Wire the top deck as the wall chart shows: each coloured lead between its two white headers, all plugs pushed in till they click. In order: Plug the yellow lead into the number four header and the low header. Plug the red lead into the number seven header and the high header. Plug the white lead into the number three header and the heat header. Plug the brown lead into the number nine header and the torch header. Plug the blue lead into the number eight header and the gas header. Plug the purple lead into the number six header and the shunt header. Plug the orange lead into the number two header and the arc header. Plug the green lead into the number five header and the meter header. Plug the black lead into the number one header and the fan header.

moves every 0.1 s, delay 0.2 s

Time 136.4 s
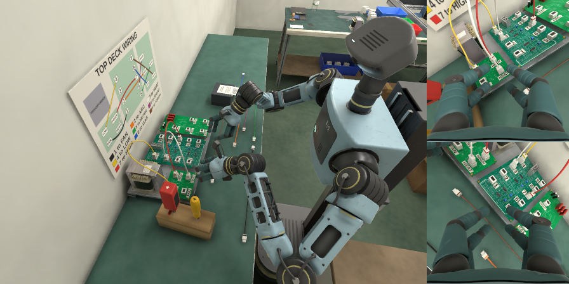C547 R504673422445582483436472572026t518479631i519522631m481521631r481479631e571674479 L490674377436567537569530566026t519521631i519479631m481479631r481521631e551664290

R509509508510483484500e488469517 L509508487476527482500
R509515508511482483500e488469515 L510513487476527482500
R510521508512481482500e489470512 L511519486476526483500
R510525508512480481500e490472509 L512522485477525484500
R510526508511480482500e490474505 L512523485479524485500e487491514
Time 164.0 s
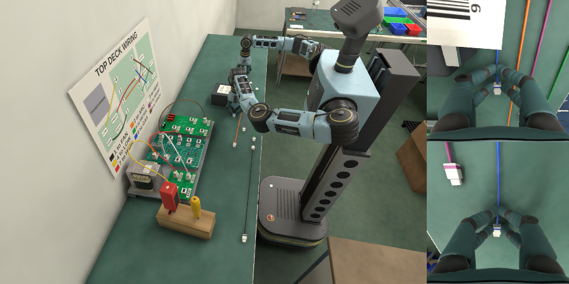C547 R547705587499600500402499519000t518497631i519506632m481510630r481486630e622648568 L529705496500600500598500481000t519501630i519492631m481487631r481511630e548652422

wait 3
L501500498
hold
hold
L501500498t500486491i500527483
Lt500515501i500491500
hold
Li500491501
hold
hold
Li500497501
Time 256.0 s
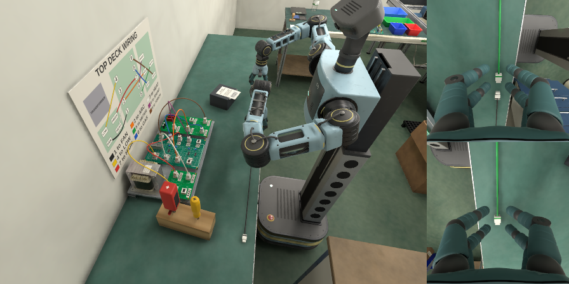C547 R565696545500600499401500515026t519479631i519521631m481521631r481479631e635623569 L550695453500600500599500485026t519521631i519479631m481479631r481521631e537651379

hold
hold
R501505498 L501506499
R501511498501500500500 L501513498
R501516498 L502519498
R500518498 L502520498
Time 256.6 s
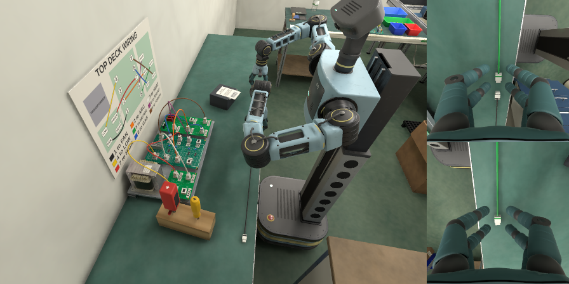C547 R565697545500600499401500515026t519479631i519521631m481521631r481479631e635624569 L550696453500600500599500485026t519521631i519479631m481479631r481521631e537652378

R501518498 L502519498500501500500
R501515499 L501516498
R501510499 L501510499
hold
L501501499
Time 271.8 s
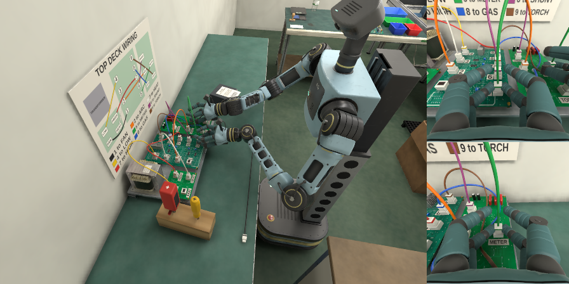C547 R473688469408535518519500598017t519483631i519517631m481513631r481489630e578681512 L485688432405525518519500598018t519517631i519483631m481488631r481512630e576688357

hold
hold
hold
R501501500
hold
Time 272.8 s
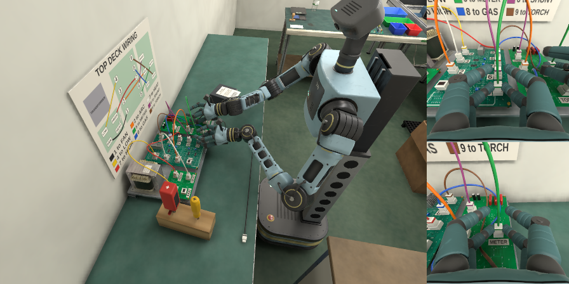C547 R473688469408535518519500598025t519479631i519521631m481518630r481483630e578681512 L485688432405526518519500598018t519517632i519483631m481487631r481514631e576687357

Rm500500501r500500501
Rm500497500r500503500
Lm500496500r500504500
Rr500502500 Lt500499500
hold
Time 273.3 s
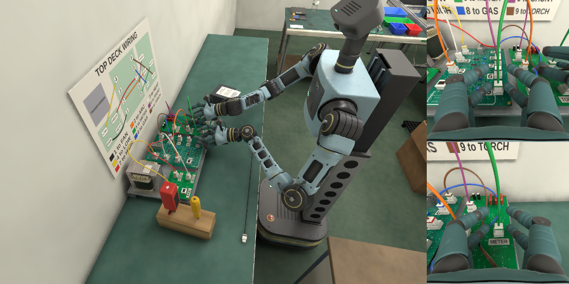C547 R473688469408535518519500598026t519479631i519521631m481522631r481477631e578681512 L485688431405526518519500598028t519522632i519479631m481482631r481518631e576687357

R502498500m500499500r500501500 L502498500
R506490500 L506491500m500499500
R513482499 L510483499
R527476496501498499500e503501509 L515477498499502499500
R541474493502496497500e507503512 L519476497497503498500
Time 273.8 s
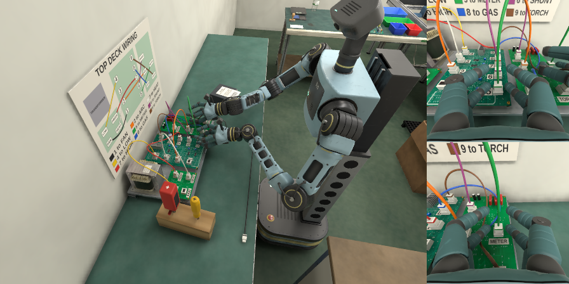C547 R475685469408535518519500598026t519479631i519521631m481521631r481478631e578681513 L486685431405526518519500598027t519521632i519478631m481479631r481521631e576687357

R553475491504494495500e511505515 L521479495495506497500
R559479491505491493500e512505515 L521483494492508495500
R555484495508486489500e509502519 L521486490487514492500
R547488499511482485500e504496521 L521488486483518489500e488463462
R537492503513478481500e499490522 L521491483480522486500e488453458
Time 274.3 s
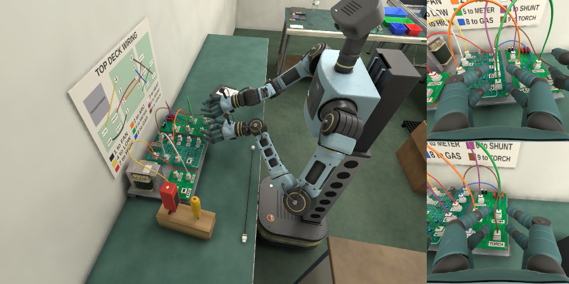C547 R497675465410542509507493600026t519479631i519521631m481521631r481479631e583683520 L495677429409534525529508595027t519521632i519478631m481479631r481521631e575682349

R531494505514476479500 L521492482479524485500i500501500
R526495506514475479500 L520494481478525484500
R524496507514474479500 L520494481478525484500
R523497507514474479500 L520495481478525484500
R524499508514474478500 L521496481478525484500
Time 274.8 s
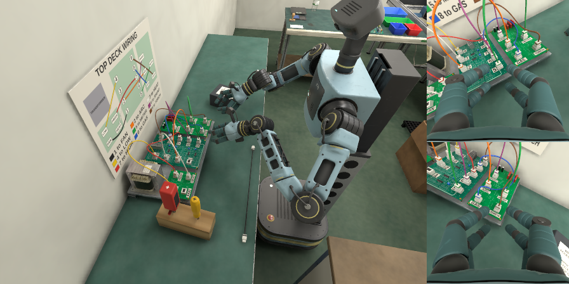C547 R511673467426567491467476592026t519479631i519521631m481521631r481479631e581678529 L504675421432562538564525573026t519521632i519479631m481479631r481521631e571661333

R525500508514474478500e487481510 L521498480478525484500
R527503508513475479500e487473516 L522500478478524485500
R530506509513475479500e489469522 L525504476478524485500
R534510511513476480500e492468524 L527508474479523485500
R538515512512477481500e497471524 L529514471480522486500
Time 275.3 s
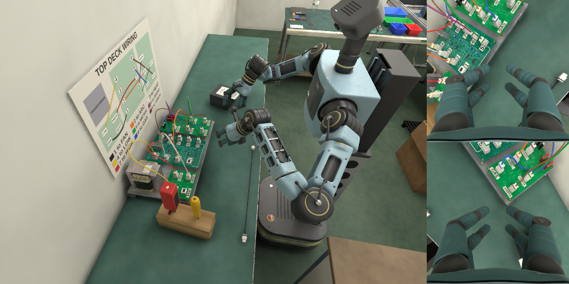C547 R523675470456588484428476565026t519479631i519521631m481521631r481479631e576669535 L515675412463587533590526535026t519521632i519479631m481479631r481521631e569650329

R542519512511479482500e501473523 L531519469481521487500
R545524513511480482500e505474524 L534524467482519487500
R547527513510482483500e507474523 L535527466483517488500
R545527513509484485500e507477520 L533527467485516489500
R541525512508486487500e506484514 L529524470487514491500
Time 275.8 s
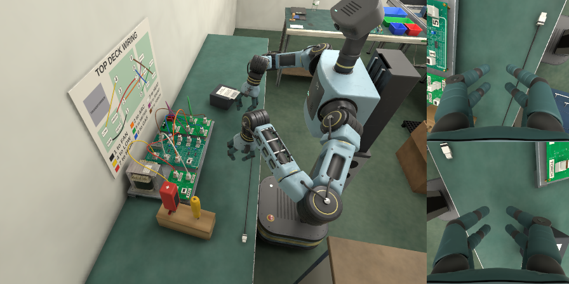C547 R542684475485599492407488535026t519479631i519521631m481521631r481479631e577657546 L529684398488598514599512499026t519521632i519479631m481479631r481521631e573645325

R532519510506489490500e504488509 L522519477490511493500
R522513507504492492500e502489507 L516513484493507495500
R512507504e500491504 L509507492496504497500
hold
hold
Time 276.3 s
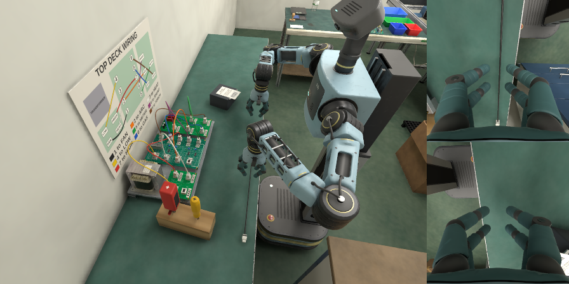C547 R555692479499600500402499519026t519479631i519521631m481521631r481479631e579651551 L538692388499600501598501482026t519521632i519479631m481479631r481521631e578640322

hold
B500501500
B500507500
B500519499
B500532499
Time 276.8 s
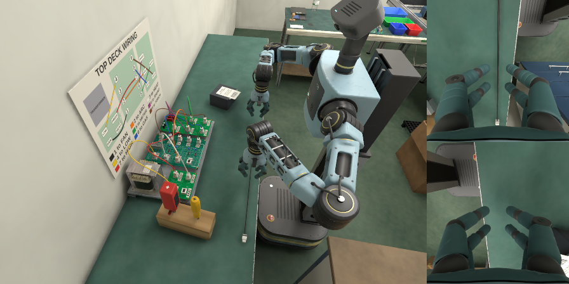C547 R555693479500600499402500519026t519479631i519521631m481521631r481479631e579650550 L538692387500600500598500482026t519521632i519479631m481479631r481521631e578640321

B500543499
B500551499
B501556499
B501558499
B500556499
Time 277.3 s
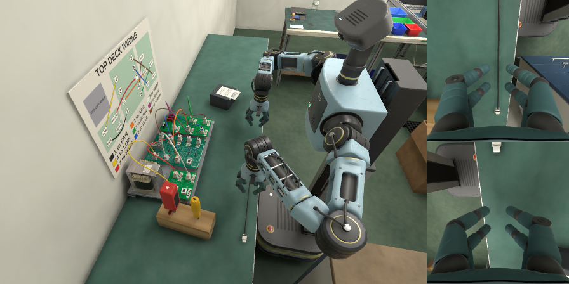C547 R551692455500600500402500519026t519479631i519521631m481521631r481479631e575650527 L534692364500600501598500482026t519521632i519479631m481479631r481521631e573640298

B500552499
B500546499
B500537499
L501499502499500500500 B500525499
B500513500
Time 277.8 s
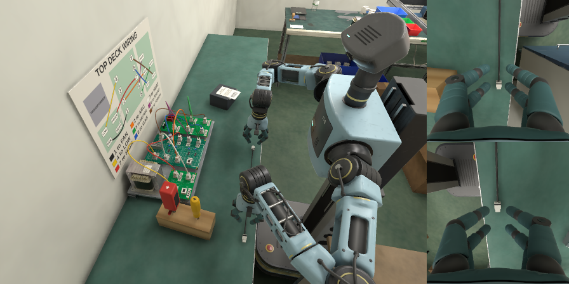C547 R546692429500600500402500519026t519479631i519521631m481521631r481479631e571650502 L529693338500600501598500481026t519521632i519479631m481479631r481521631e568640273

hold
hold
hold
hold
hold
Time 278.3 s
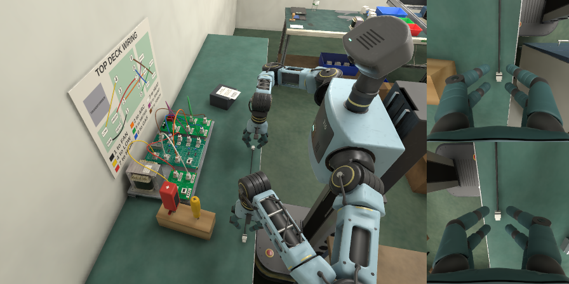C547 R546693427500600499402500519026t519479631i519521631m481521631r481479631e570650498 L528692336500600500598500481026t519521632i519479631m481479631r481521631e567641270

hold
hold
hold
R501508500 L502507499
R501516499500499500500 L502516498
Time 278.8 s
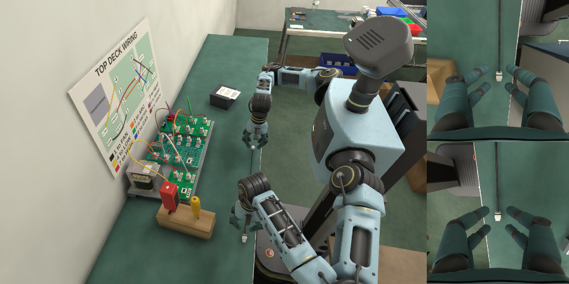C547 R546692427500600500402500519026t519479631i519521631m481521631r481479631e570650498 L528692335500600500598500481026t519521632i519479631m481479631r481521631e567640270

R501524498 L503524497
R501527498 L503526498
R501525499 L502524499
R502521500 L502520500
R501512500 L501512500
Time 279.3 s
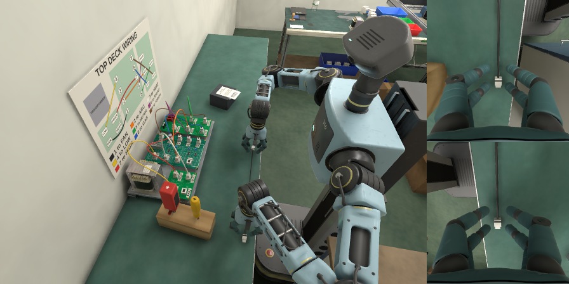C547 R546702426500600500402500518026t519479631i519521631m481521631r481479631e571654498 L529702334500600500598500481026t519521632i519479631m481479631r481521631e568641269

hold
hold
hold
Rt500505500i500495500m500495500r500505500 Lt500494500i500506500m500505500r500495500
hold
Ri500495500 Lm500505500
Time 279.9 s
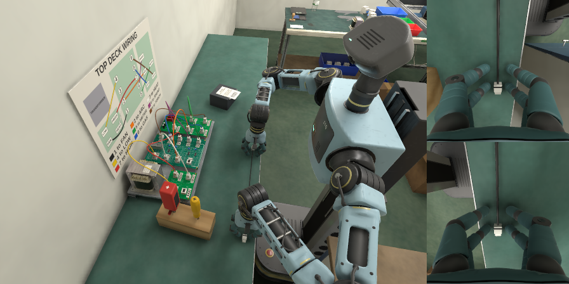C547 R546705426500600500402500519026t519479631i519521631m481521631r481479631e572656498 L529705334500600500598500481025t519521631i519479631m481479631r481521631e568642269

Rt500505500i500495500m500495500r500505500 Lt500494500i500506500m500505500r500495500
Rt500505500i500495500m500495500r500505500 Lt500494500i500506500m500505500r500495500
Rt500505500i500495500m500495500r500505500 Lt500494500i500506500m500505500r500495500
Rt500505500i500495500m500495500r500505500 Lt500494500i500506500m500501500r500500499
Rt500505500i500495500m500499500r500500499 Lt500494500i500506500r500501500
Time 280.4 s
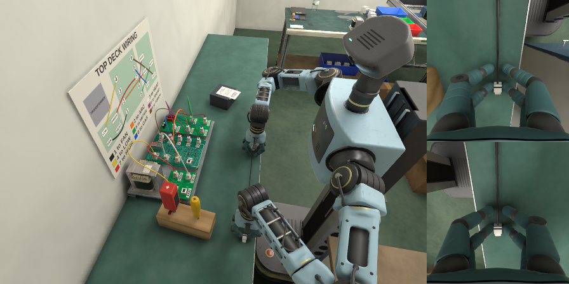C547 R546705426500600500402500518010t519487631i519514631m481515631r481485631e572656497 L529705334500600500598500481008t519512632i519488631m481485631r481514631e568642269

Rt500505500i500495500r500500499 Lt500494500i500506500
Rt500505500i500495500m500500499 Lt500488494i500517491m500519492r500480492
Rt500505500i500495500 Lt500477486i500533477m500536479r500463479
Rt500505500i500494500r500499500 Lt500470477i500542462m500545465r500454465
Rt500506499 Lt500471479i500541464
